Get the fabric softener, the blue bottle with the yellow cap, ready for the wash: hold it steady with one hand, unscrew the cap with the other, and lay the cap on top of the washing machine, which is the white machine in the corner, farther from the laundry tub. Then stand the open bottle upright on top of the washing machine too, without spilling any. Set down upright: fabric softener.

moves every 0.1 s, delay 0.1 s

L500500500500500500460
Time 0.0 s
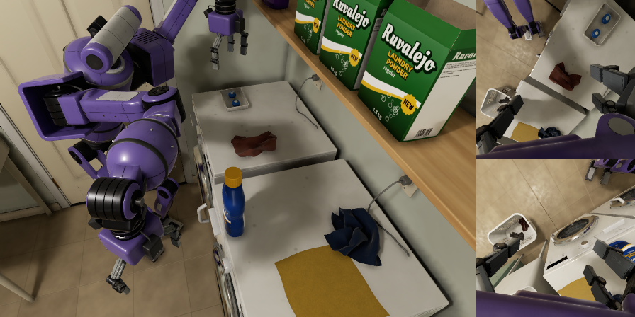C546 R449660321500600500550500587128e453612405 L491622488500600500550500587128e463578565

R496501492492499504500 L500500500500501500460
R490501480479498510500 L500500500500503500460
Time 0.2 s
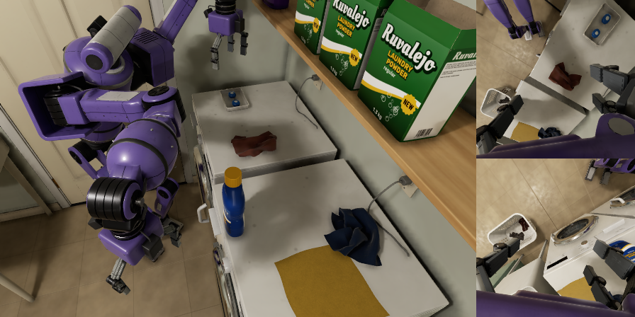C546 R448661320498600495550505587128e453614406 L491622488500600500550500586127e463578565

R487501473470498513500 L501500501500507500460
R487500472468497515500 L501500501500511500460
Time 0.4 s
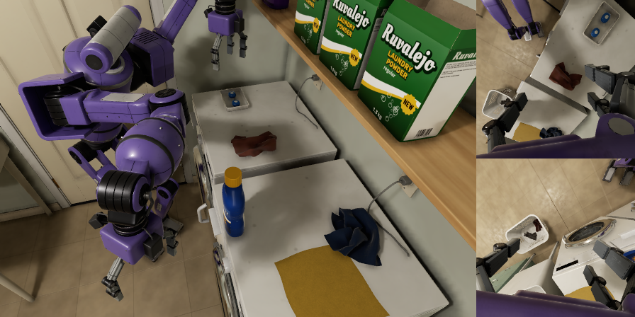C546 R445661314489596473547529584128e457621412 L491622488500600500555500584097e463578565

R487500473467496516500e509559530 L500500500500514500475
R489500474467496516500e503570527 L499500499500517500500
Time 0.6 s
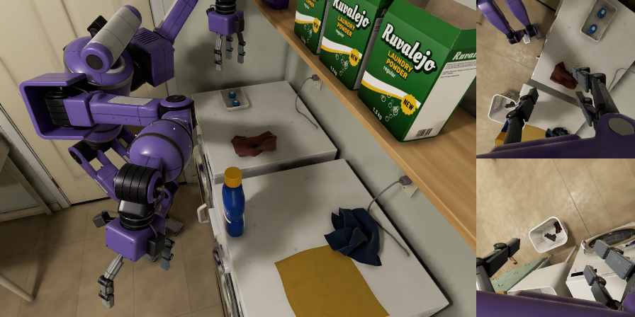C546 R443661309481588457541547578128e458626416 L491622488500600500561500579071e464578565

R491501477467495516500e497570527 L500500499500518500500
R493500479467494517500e491567526 L500500500500518500500
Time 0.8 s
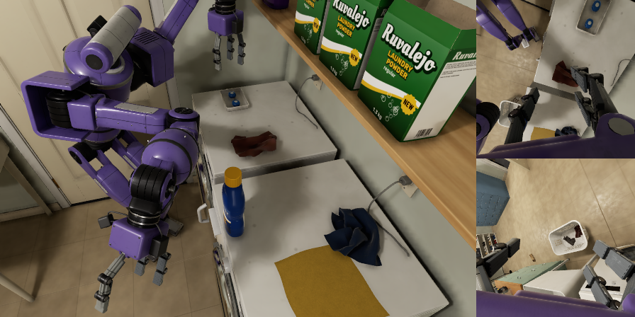C546 R441661304473572436532569564128e459641421 L491621488500600500571500570072e464579565

R496501483468493517500 L500500500500519500500
R499502486469493517500 L500500500500519500500
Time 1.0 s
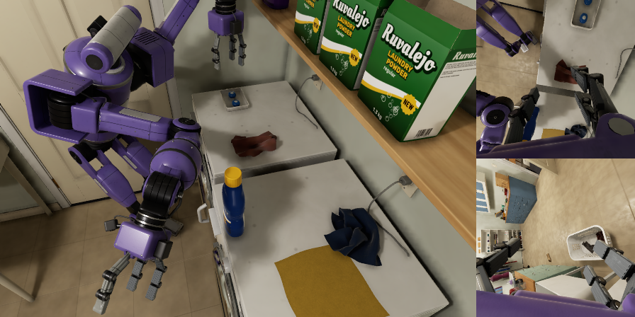C546 R439661299469551420520586547128e457655427 L491621488500600500581500559072e465579565

R502503490470492518500 L500500500500518500500
R507504495471491519500 L500500500500518500500
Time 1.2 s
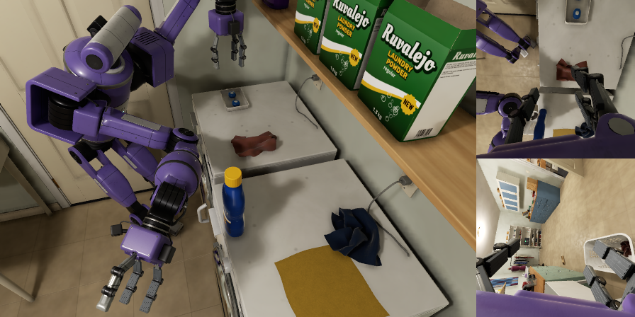C546 R439661297468527409506596527128e453670431 L491622488500600500588500547072e465580565

R511505502473489518500 L500500500500518500500
R514506508475486518500 L500500500500518500500
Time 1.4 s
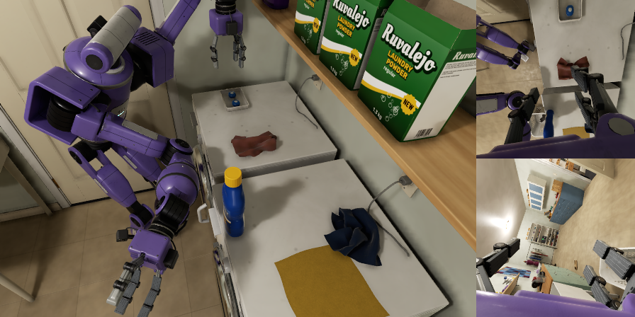C546 R441662296473503404491599506128e445684433 L491621488500600500594500534072e466580566

R515507514477484519500 L499500500500518500500
R517509520480483519500 L499500500500518500500
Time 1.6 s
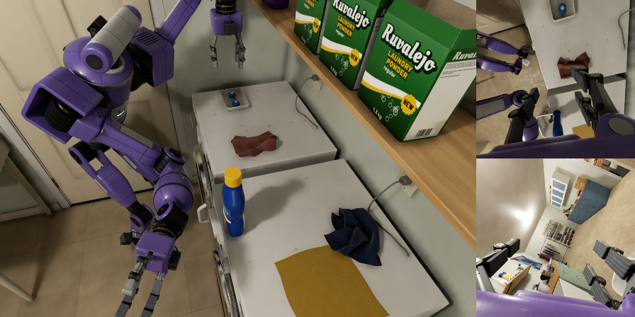C546 R445663299488479403474595482128e429704436 L491621488500600500599500517072e466581566

R518509525482482519500 L500500500500518500500
R518509529483480519500 L501500500500518500500
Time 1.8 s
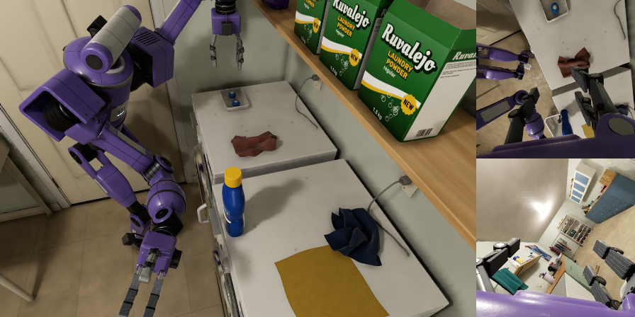C546 R449665303500468405467590470128e423709436 L491621488500600500600500506072e466581566

R519511533483479519500 L500500500500518500500
R519512537484479519500 L499500500500518500500
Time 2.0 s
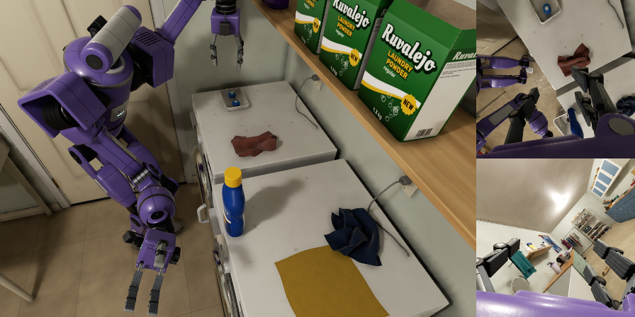C546 R453666310519458411461580454128e408719436 L491621488500600500600500492072e467581566

R519513540485478520500e404523465 L499500500500518500500
R520513542485477520500e403511454 L500500500500518500500
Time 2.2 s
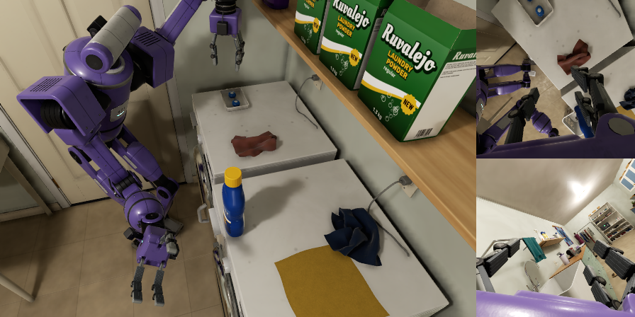C546 R458670321543452423458565436128e380728428 L491621488500600500597500474072e467582566

R520514544486477520500e408498447 L500501500500518500500
R519514545486477520500e417485441 L500501500500518500500
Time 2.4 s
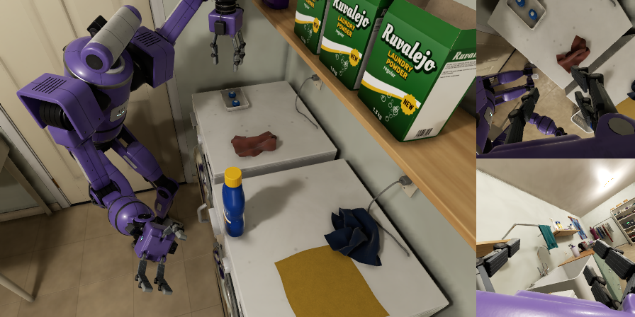C546 R461672328558452434460555426128e370729424 L491621488500600500593500464072e468582566

R519515546487477521500e429475440 L500500500500518500500
R519515546487477521500e444468443 L500499500500518500500
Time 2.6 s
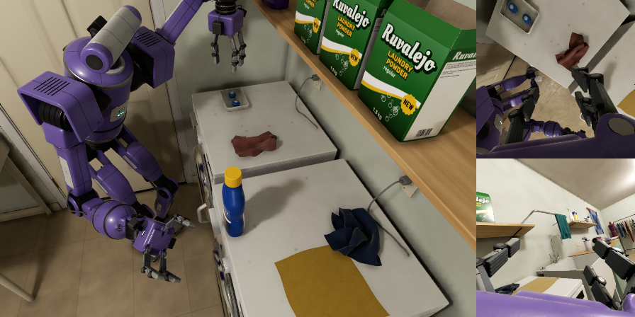C546 R465675338574456449466541415128e353727412 L491622488500600500587500451072e468583566

R518515546488477520500e458466447 L500500500500518500500
R517515545488478520500e470464450 L501501500500519500500
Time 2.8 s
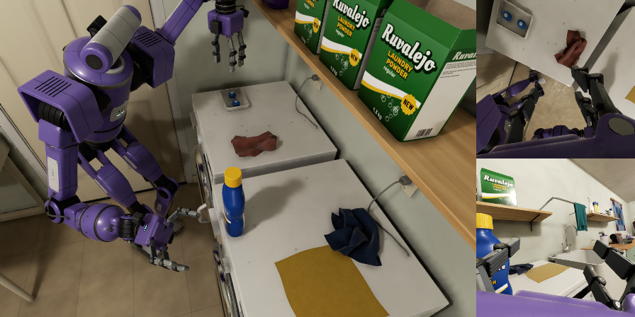C546 R470679350590467471479526406128e337718396 L491621488500600500577500437072e468583566

R517515544489479521500e485472460 L501500500500519500500
R517513543489480520500e499481471 L500500500500518500500
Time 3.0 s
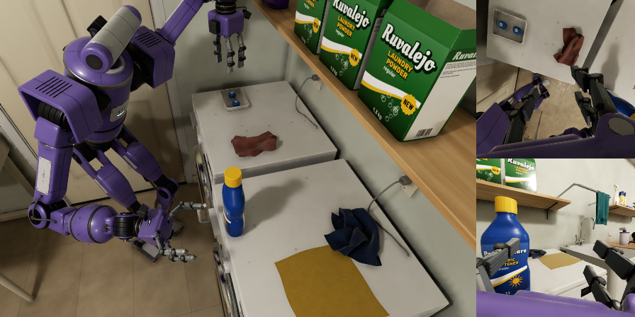C546 R473682358596477483487518402128e335714392 L491622488500600500570500428072e469583566

R516512539490482518500e507485474 L500500500500516500500
R515511536491483517500e512485473 L500500500500515500500
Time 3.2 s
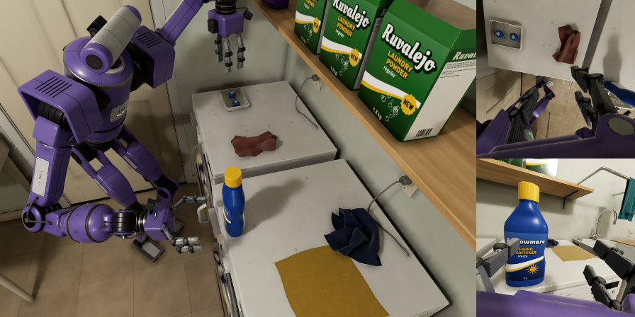C546 R477685367599490498499509400128e334711386 L491622488500600500559500419072e469584565

R515510531492486516500e516487476 L500500500500511500500
R514509524494490513500e520494485 L500500500500507500500
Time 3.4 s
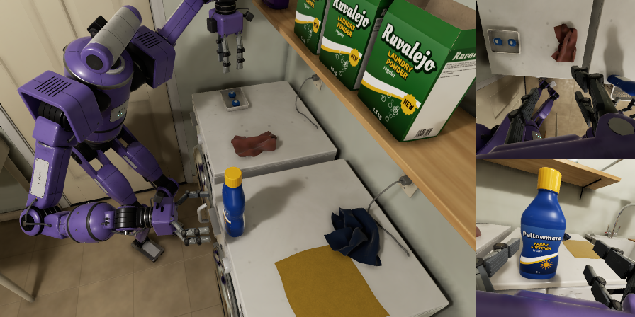C546 R480687374599503510510503401128e337708381 L491622488500600500550500413072e469584565

R510506516496494509500e516500494 L501500500500504500500
R504503507
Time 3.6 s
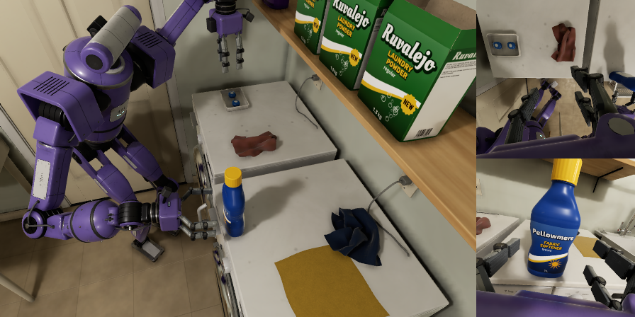C546 R483689379598512516516501401128e341707377 L491622488500600500546500411072e469584565

hold
L499500500
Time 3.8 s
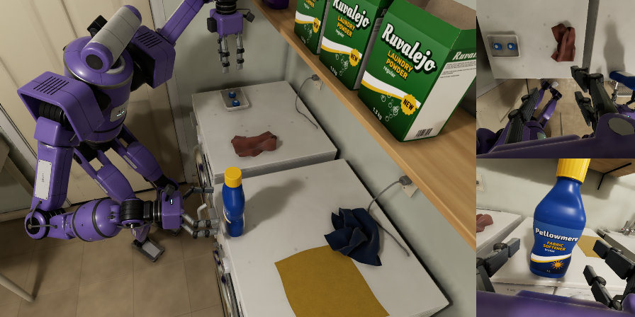C546 R483689380598514517517500401128e343707377 L491622488500600500546500411072e469584565

hold
R504501500e505505503
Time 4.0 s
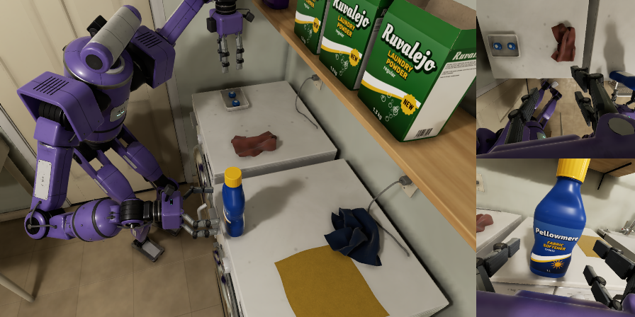C546 R483689380598514517517500402128e343707377 L491622488500600500546500411072e469584565

R510504501e514512510
R520506502e523514512
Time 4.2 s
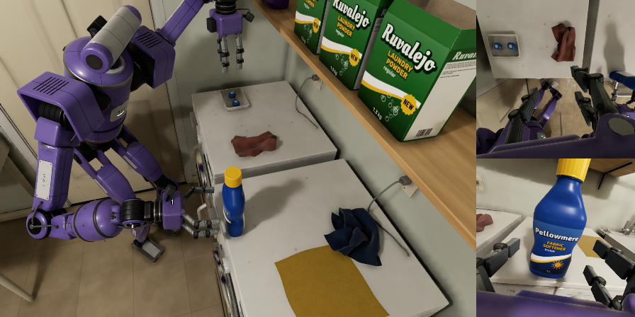C546 R485690380598514517517500402128e344708378 L491622488500600500546500411072e469584565

R529507504e531511507
R531508505500499500500e531507504
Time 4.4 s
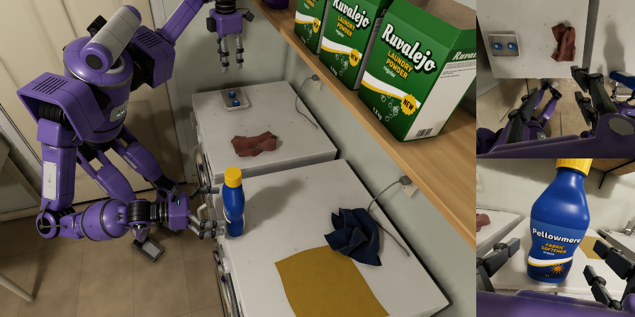C546 R490691381598514517517500402128e349711380 L491621488500600500546500411072e469584565

R526506505500499500493e526505503
R519502504e519503502
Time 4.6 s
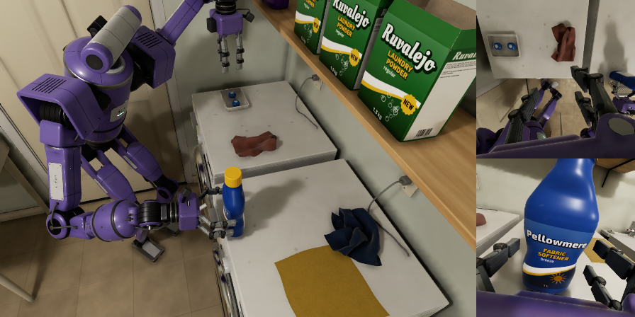C546 R498693382597514518519500402128e359713381 L491622488500600500546500411072e469584565

R512502502e512502502
R506501501e506501502
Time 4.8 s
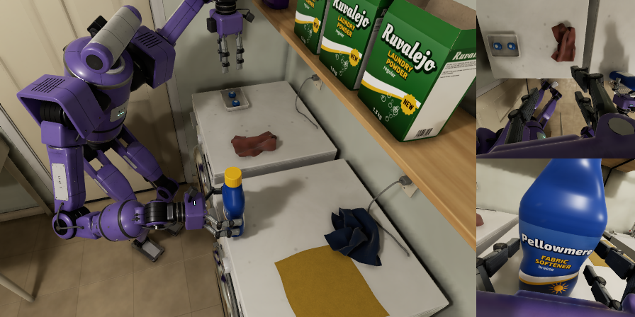C546 R501694383597514518518500402123e362713381 L491621488500600500546500411072e469584565

Re502501501
hold
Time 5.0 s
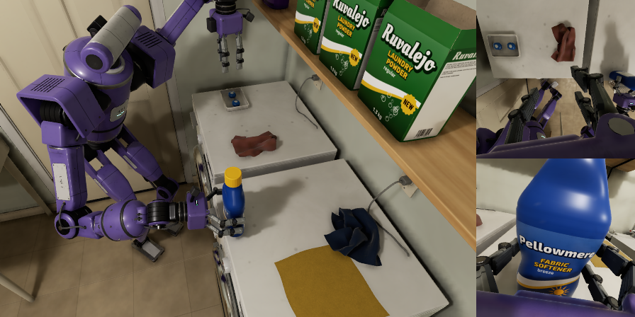C546 R501694383597514518518500402121e362713382 L491621488500600500546500411072e469584565

R500500500500501500475
hold
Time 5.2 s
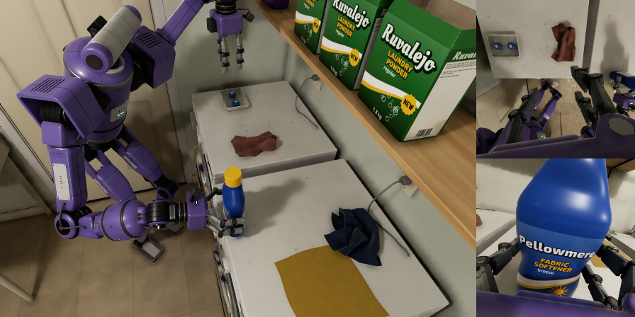C546 R501694383597514518518500402120e362714382 L491622488500600500546500411072e469584565

hold
hold
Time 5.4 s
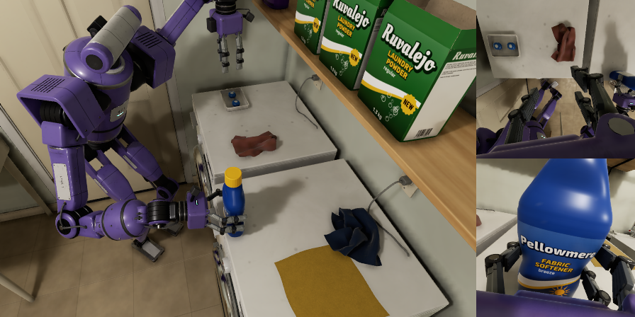C546 R501694383598514517518500402104e362714382 L491622488500600500546500411072e469584565

hold
hold
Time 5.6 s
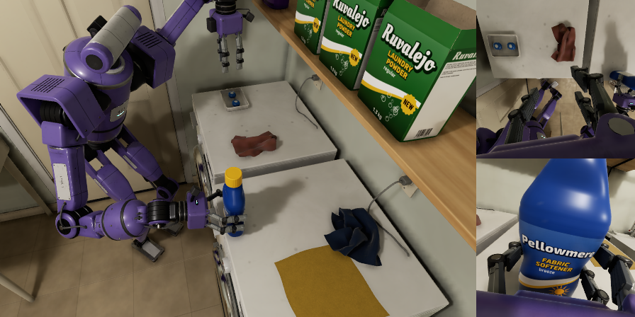C546 R501694383598514517517500402102e362714382 L491622488500600500546500411072e469584565

R500499500
hold
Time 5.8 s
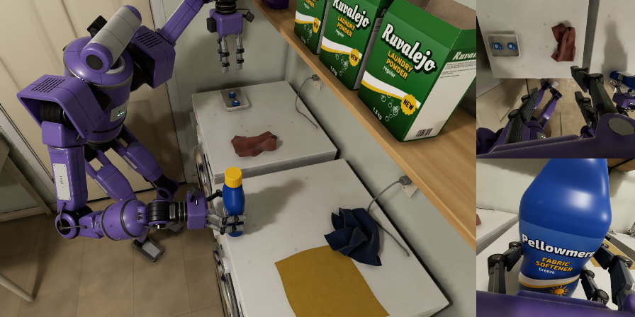C546 R501694383598514517518500402102e362714382 L491622488500600500546500411072e469584565

hold
hold
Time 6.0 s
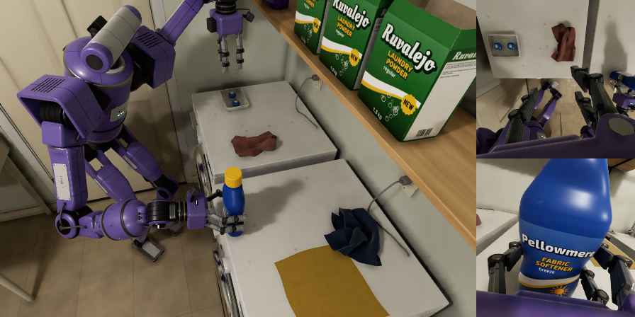C546 R501694383597514517518500402102e362714382 L491622488500600500546500411072e469584565

hold
R500498500
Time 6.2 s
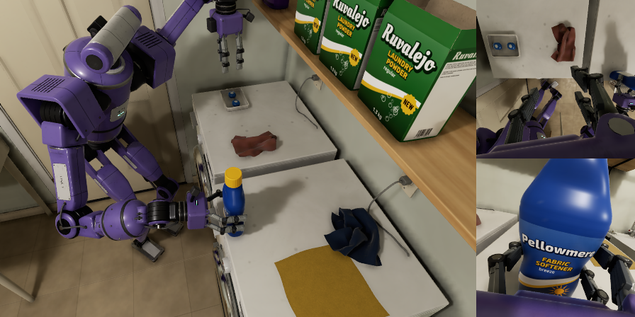C546 R501694383598514517517500402102e362714382 L491622488500600500546500411072e469584565

R500497500
hold
